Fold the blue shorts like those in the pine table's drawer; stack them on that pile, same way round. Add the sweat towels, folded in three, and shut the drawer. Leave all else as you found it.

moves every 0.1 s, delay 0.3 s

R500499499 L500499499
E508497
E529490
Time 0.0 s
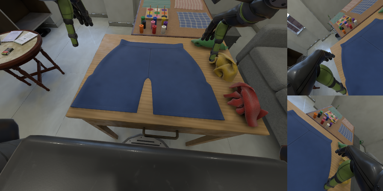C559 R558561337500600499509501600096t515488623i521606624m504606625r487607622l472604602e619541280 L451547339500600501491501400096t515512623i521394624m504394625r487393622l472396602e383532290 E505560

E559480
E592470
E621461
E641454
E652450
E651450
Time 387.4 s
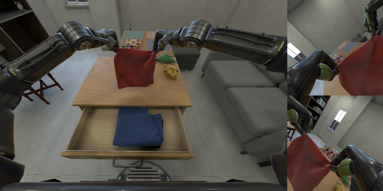C550 R515567383472588539462453579000t515537625i522551626m505552628r487547622l473549609e601537299 L466565383515588545474548416000t514459624i522449626m503450625r488453621l472451609e394559297 E500550

R502508521505503502500 L500507520505500498500
R503507521505503502500 L500506520505500498500
R503507522506503501500 L500506521506499498500
R502506524506503501500e488514508 L501506522507499498500
R502506526506503502500e486515509 L500506525507499498500
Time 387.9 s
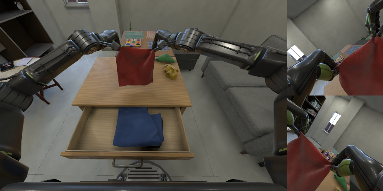C550 R515571395470582548468443576000t515537625i522551626m505552628r487547622l473549609e597545303 L466569396517582554476557421000t514459624i522449626m503450625r488453621l472451609e398564299 E500550

R502506527506503502500e484517510 L500505526507499498500
R503505528507503502500 L500504527507499498500
R503506527507503502500 L500506526507499499500
R502504526507503502500 L500503525507499499500
R502506524506503502500 L500505523506499498500
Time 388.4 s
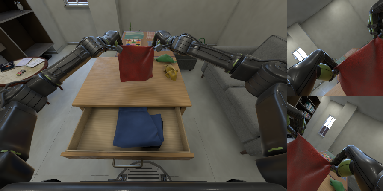C550 R515574410469575558473434570000t515537625i522551626m505552628r487547622l473549609e590553307 L467572410518575564480567428000t513459624i522449626m503450625r488453621l472451609e405569302 E500550

R503507520505502502500 L500506519505499498500
R503508516504502501500 L500508515505500499500
R503509511503502501500 L500509510
R502511505 L500510504502500500500
R502516497 L500513496
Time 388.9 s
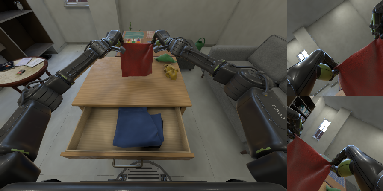C550 R516577420468569565477428565000t515537625i522551626m505552628r487547622l473549609e580561310 L467575421519568570482573434000t513459624i522449626m503450625r488453621l472451609e414573306 E500550

R502518490 L500518489
R502518486 L500517485
R502514484499501499500 L500514483499500500500
R502512481498501499500 L500512481498500500500e489509491
R502510479498501499500e513507493 L499510479497500500500
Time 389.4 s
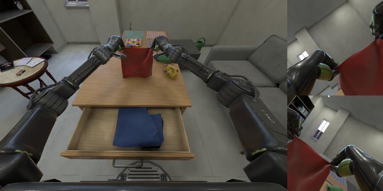C550 R516585418468568566478427564000t515537625i522551626m505552628r487547622l473549609e580571308 L467583419519567572482574435000t513459624i522449626m503450625r488453621l472451609e414580303 E500550

R501511479497500499500 L500510478497500501500
R501510479497500499500 L500510478497500501500
R502513480497501498500 L500512479497500501500
R501513481497501498500 L500512481497500501500
R501514482497500499500 L499513482497500500500
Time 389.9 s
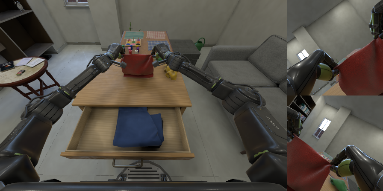C550 R516592408469571563477430567000t515537625i522551626m505552628r487547622l473549609e587576304 L467590409518570569482571432000t513459624i522449626m503450625r488453621l472451609e408585298 E500550

R501514483 L499513482498501500500
R501515483498500499500 L500514482498501501500
R501516484497501499500 L500515483498500501500
R502516484 L500515483498500500500
R501516484498500499500 L500516483498500500500
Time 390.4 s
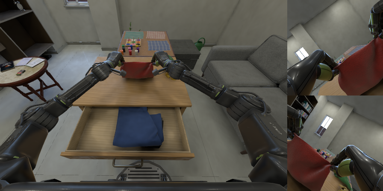C550 R515599399470574560476433570000t515537625i522551626m505552628r487547622l473549609e592581300 L466597399517574565481568429000t513459624i522449626m503450625r488453621l472451609e404590292 E500550

R501516484498500499500 L500515484498500500500
R501517484e505507493 L499515484498500500500
R501517484499500499500e505507493 L499515484
R501516484498500499500e503509492 L500516483499500501500
R501516485e502511491 L500516483498500501500
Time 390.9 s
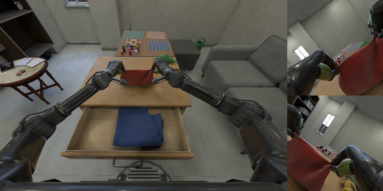C550 R515609389471576558475436572000t515537625i522551626m505552628r487547622l473549609e595586295 L466607390517576563481565426000t513459624i522449626m503450625r488453621l472451609e401595286 E500550

R501516485499500499500 L500516484
R501517485 L500516485499501500500
R501517485499501499500 L499516485499501500500
R501517485498501499500 L499516484499500500500e496506490
R501516485 L500516484499500500500
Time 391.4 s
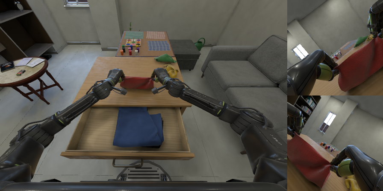C550 R515618382472578556474437574000t515537625i522551626m505552628r487547622l473549609e596592290 L466616383516578561480563425000t513459624i522449626m503450625r488453621l472451609e400601280 E500550

R501516484 L500516484
R501516484 L500515483499500500500
R501516484 L499515483
R501515484 L499514483
R500515483e503507489 L500514482
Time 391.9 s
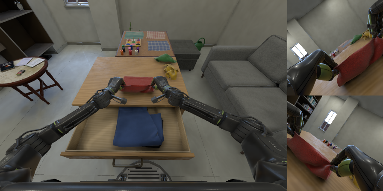C550 R515627374473579555474439575000t515537625i522551626m505552628r487547622l473549609e597598285 L466625374516579560480562424000t513459624i522449626m503450625r488453621l472451609e398605273 E500550

R501514482e503506489 L500513482
R501512484e502508489 L500512483
R501510486 L500510485
R501508489 L500507489
R501505492 L500504492
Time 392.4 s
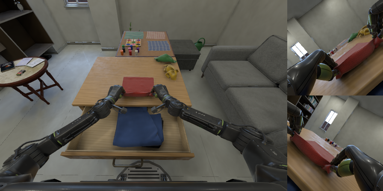C550 R515635365473579555474439575000t515537625i522551626m505552628r487547622l473549609e599603278 L466633366516579560480562424000t513459624i522449626m503450625r488453621l472451609e398609265 E500550

hold
hold
hold
Rt505537481i496478489m500486492r500501500 Lt506467482i497522489r500499500
R500499499t503525489i498489495m499495495r499507501l498506501 Lt504479490i498511495m501501498r499493502l499494501
